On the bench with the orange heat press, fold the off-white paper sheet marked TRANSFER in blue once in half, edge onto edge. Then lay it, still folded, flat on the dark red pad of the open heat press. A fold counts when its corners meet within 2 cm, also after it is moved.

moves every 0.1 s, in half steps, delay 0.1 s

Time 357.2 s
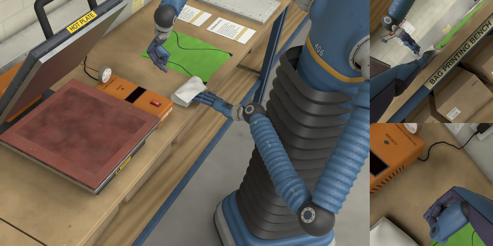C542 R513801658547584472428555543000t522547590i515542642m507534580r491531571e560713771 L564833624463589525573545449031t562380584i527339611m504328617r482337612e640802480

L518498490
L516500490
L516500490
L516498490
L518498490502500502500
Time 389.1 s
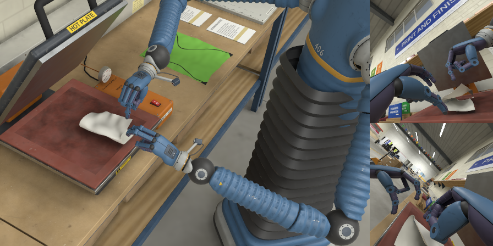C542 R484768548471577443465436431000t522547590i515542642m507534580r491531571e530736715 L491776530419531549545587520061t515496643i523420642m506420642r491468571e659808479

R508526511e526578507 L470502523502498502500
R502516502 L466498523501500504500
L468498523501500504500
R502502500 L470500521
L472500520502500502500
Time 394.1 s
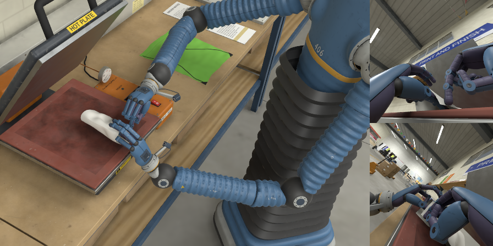C542 R486785550470572438469431435000t522547590i515542642m507534580r491531571e543772715 L473777541416477550503588547061t515496643i523420642m506420642r491468571e637825526

R503486504
R503476505
R503468505 L504496499
R503468504
R498466500
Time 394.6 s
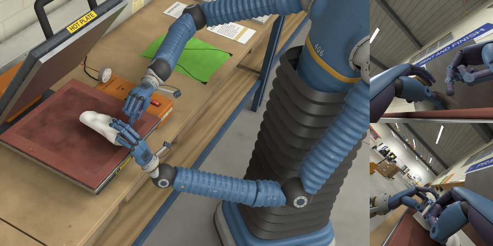C542 R486780551470572438468431435000t522547590i515542642m507534580r491531571e542769717 L473777541416477550503588547061t515496643i523420642m506420642r491468571e637825525

R495466497
R495466495
R495468495
R492466493
R494468493
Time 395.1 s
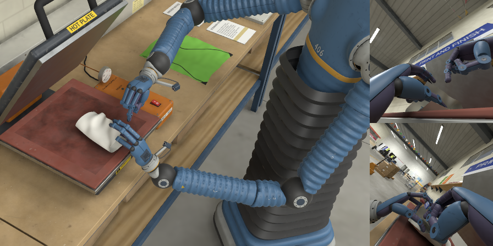C542 R483772550470572438469431435000t522547590i515542642m507534580r491531571e539762716 L473777541416477550503588547061t515496643i523420642m506420642r491468571e637825525

R499480494
hold
R502498500
hold
hold
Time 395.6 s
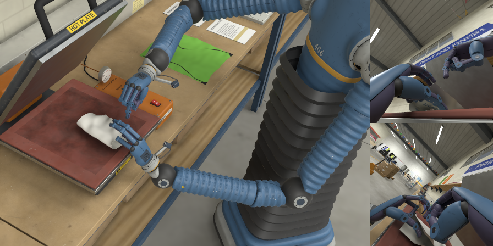C542 R483770550470572438469431435000t522547590i515542642m507534580r491531571e538761715 L473777541416477550503588547061t515496643i523420642m506420642r491468571e637825525

hold
hold
hold
hold
L502502502498496490500t500499500i500501500m500501500
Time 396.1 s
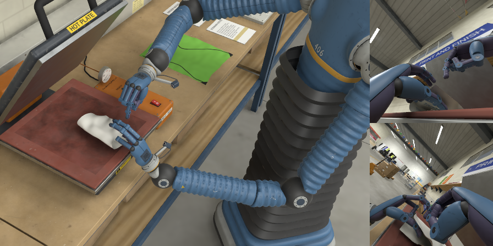C542 R483770550470572438469431435000t522547590i515542642m507534580r491531571e538761715 L473777541416477550503588547061t515496643i523420642m506420642r491468571e637825525

L502506502498494480500t500497500i500504500m500504500
L499508496501502477500t500496500i500505500m500505500
L493506487507512482500t500497501i500501500m500501500
L488504482507516486500t500493501i500503499m500503499r500500498
L486502481510516488500t500497500i500502500m500502500r500501500
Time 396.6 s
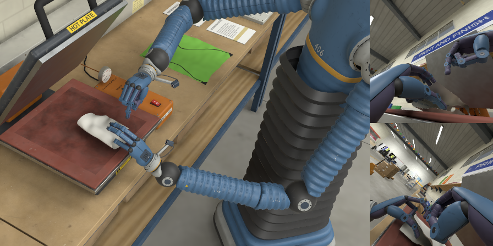C542 R483770550470572438469431435000t522547590i515542642m507534580r491531571e538761715 L471781540416489554520585548052t515491644i523424642m506423642r491468570e639824518

L485498485513514485500t500497500i500504500m500505500r500500501
L488492490516512480500t500497500i500504501m500504501r500500501
L493490497520510477500i500504500m500504500
L498490500522504477500t499495500i500504500m500505500
L499490504522502479500i500505500m500505500
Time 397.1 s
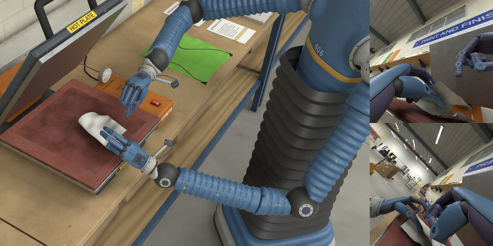C542 R483770549470572438469431435000t522547590i515542642m507534580r491531571e538761715 L468781538421494561538573557041t515486644i523430642m506429642r491469571e638820511

L501492504521500481500t500495500m500505500
L502494502518498486500t500496500i500504500m500505500
L503498504512498489500t500498500i500501500m500501500
L502496502507500494500t500494500i500503499m500502499r500500499
Lt500499500i500501500m500501500r501500500
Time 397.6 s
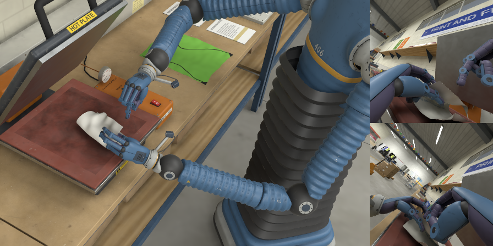C542 R483770550470572438469431435000t522547590i515542642m507534580r491531571e538761715 L468780539420496560547557567029t515479644i523435642m506436642r491469570e639823517

Lt500498500m500501500r501500500
Lt500502500i500501501m500501501r500500501
Lt500502500
Lr499500500
L502496500498500502500t500502500m500499500
R501496496 L502494500489500508500t500505500i500496500m500495500
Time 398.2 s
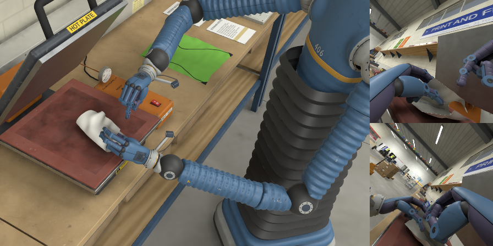C542 R483770550470572438469431435000t522547590i515542642m507534580r491531571e538761715 L468780539420496560547557567027t515479644i523437643m506437642r491469571e639823517

R500498492 L502490498481500516500t500501500i500499500m500499500
R500498490 L501490496476500521500t500504500i500496500m500497500
R500498492 L504494497476500521500t500501500i500499500m500499500
R498498492 L505496497475500519500t500505500i500495500m500495500
R498498492 L506496499477502519500t500507500i500493500m500493500
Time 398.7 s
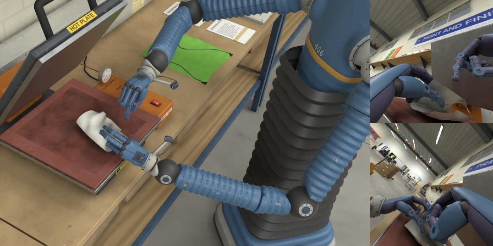C542 R482770548470572438468431435000t522547590i515542642m507534580r491531571e537761714 L468779538420495560538573557035t515483644i523433643m506434642r491469571e638820511

R500498492 L506500499485500515500t500510499i500490500m500490500
R500498492 L506504499492498512500
R498498492 L504504501496498509500
R499498494 L502500502499498506500
R501498496
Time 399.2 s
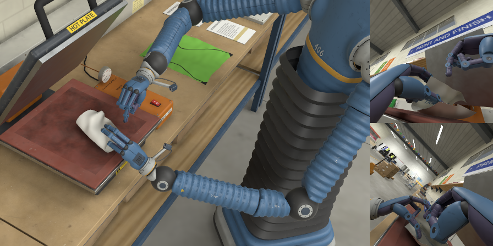C542 R481771545470572438469431435000t522547590i515542642m507534580r491531571e537761711 L469780538421491560527584547056t515493644i523423643m506423642r491469571e636819509

hold
R502496500
hold
L504496499
R495494507511502496500 L509490496498502498500
R487492515522506489500 L516484490495504497500
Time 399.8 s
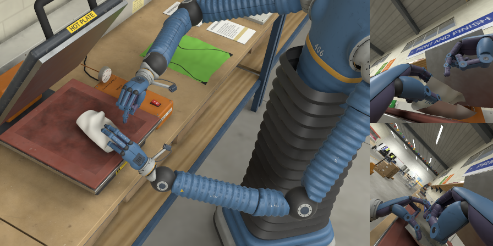C542 R481771546471574440467433433000t522547590i515542642m507534580r491531571e536759711 L469780538421491560527584547056t515494644i523423643m506423642r491469571e637819508

R481488518530508486500 L530482477491506496500
R483494518531508483500 L544484468487506497500
R483492516529510484500 L551488461485506497500
R484496513527514484500 L551488463485508497500
R484500510524516487500 L551488463485508497500
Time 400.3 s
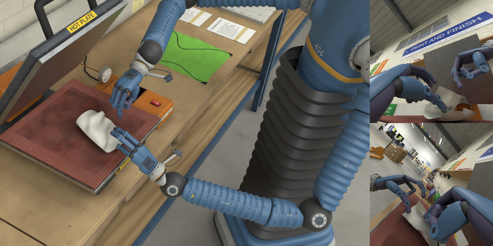C542 R476771551478590463452457423000t522547590i515542642m507534580r491531571e528737708 L480777530424501565532588536056t515494644i523423643m506423642r491469571e646812490

R484506503520518488500 L549488461485508497500
R486508501518520488500 L535490454483508497500
R486508501516520490500 L519486445479508498500
R492506502509512494500 L497486435475508497500
L479486431475508497500e472418432
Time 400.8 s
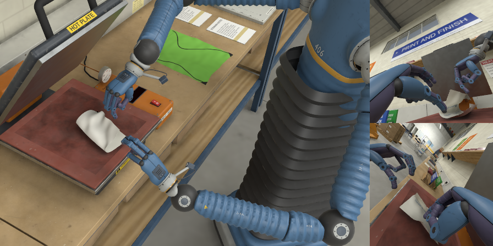C542 R472774552483597480437474427000t522547590i515542642m507534580r491531571e526733701 L487776516429514568535592518056t515494644i523423643m506423642r491469571e652796469

R501496504 L471484430473508497500e462420445
L472486436475506497500e462422453
L483488457483504497500e473446471
hold
L502496502
